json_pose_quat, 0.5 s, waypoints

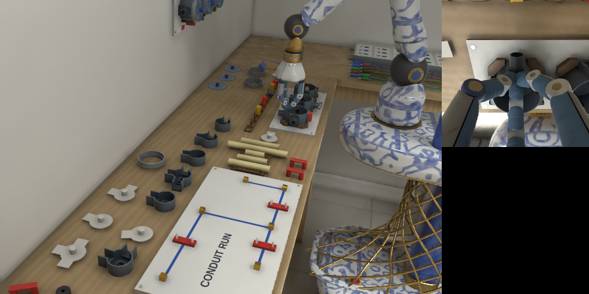R 410 103 63, 0 0 -100, -52 -86 0, 0, tips 0 -4 146, 6 5 146, -6 5 147. Base. Camera 255 1476 655, 22 -84 -49, -96 -28 5
{"arm": {"position": [0.410, 0.103, 0.063], "rotation": [0.002, -0.963, 0.269, -0.001], "gripper": 0.000, "thumb": [0.000, -0.004, 0.146], "index": [0.006, 0.005, 0.146], "middle": [-0.006, 0.005, 0.147]}, "base": [0.000, 0.000, 0.000]}

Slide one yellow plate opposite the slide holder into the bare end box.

{"arm": {"position": [0.409, 0.102, 0.074], "rotation": [0.001, -0.963, 0.269, -0.001], "gripper": 0.029, "thumb": [0.000, -0.022, 0.147], "index": [0.019, 0.011, 0.146], "middle": [-0.019, 0.011, 0.147]}}
